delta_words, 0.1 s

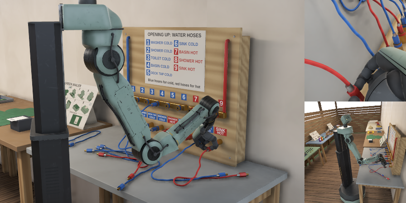R 271 584 1723, 52 84 15, -64 27 72, 5, tips 23 38 128, 24 71 130, 8 54 75, -14 51 67. Base. Camera 683, 0 20 98, 100 1 0

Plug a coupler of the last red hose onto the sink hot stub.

R right 1 away 24 ccw 1 close 5t503521489i504481488m500499500r500499500 B500500500
